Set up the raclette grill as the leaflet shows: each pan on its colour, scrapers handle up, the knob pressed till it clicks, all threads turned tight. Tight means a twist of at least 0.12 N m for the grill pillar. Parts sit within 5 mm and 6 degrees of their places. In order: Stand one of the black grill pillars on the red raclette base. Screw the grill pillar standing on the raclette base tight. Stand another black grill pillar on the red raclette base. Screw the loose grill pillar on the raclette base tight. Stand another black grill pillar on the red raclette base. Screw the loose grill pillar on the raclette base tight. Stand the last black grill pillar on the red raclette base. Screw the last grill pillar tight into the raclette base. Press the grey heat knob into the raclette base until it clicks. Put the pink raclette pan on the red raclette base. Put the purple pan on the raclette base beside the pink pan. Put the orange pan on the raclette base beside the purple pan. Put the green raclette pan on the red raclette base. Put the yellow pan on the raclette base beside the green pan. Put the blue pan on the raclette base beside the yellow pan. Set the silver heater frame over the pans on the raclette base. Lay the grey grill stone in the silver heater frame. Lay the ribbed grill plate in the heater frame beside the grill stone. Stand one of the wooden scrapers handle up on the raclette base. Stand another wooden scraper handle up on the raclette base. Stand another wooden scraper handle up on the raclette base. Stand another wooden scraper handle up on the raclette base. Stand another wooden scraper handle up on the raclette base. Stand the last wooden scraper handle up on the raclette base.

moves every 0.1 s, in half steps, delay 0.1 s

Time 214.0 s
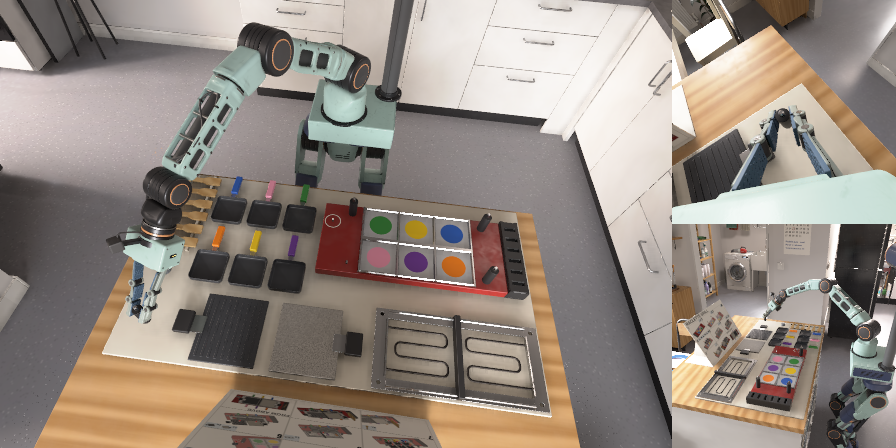C555 R403705333470576442410498544020e467622441

R615472536501458498500
R616474538501456498500
R614478537501456496500
R616482538501456496500
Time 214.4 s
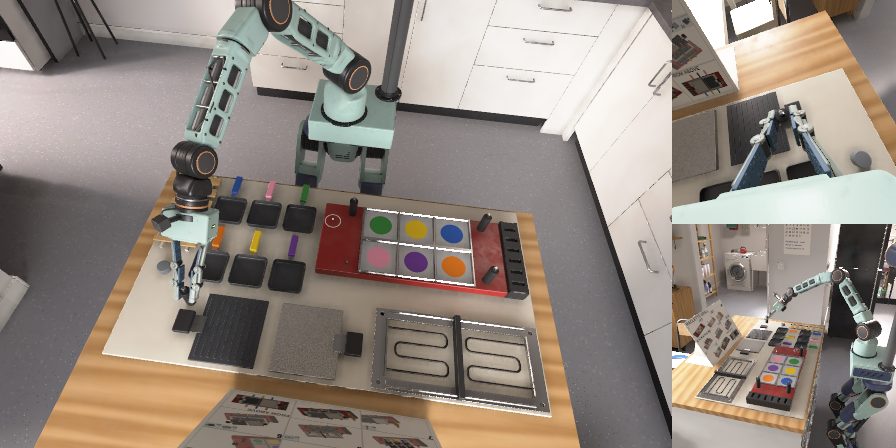C555 R428699341489576436401498515020e466609457

R617484536501456498500
R618486537501456498500
R616490538503456499500
R618496539501456498500
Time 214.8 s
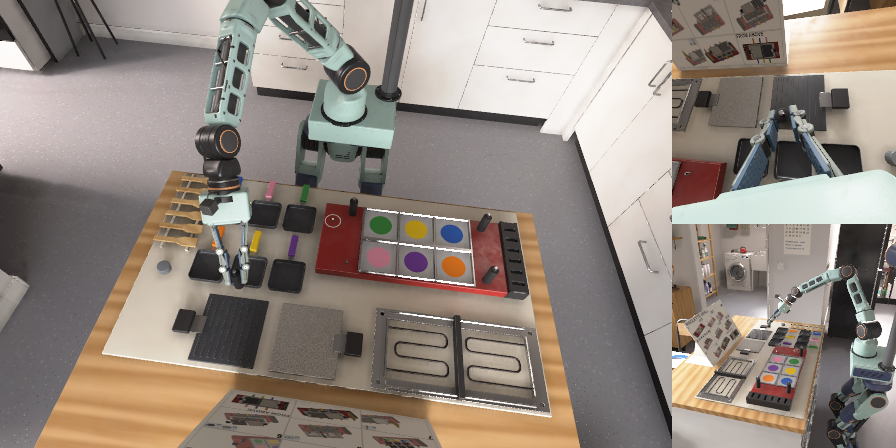C555 R454696349510576436402499483020e464603470

R616498538501456498500
R614500537501458498500
R618504539501456496500
R617508541501456498500
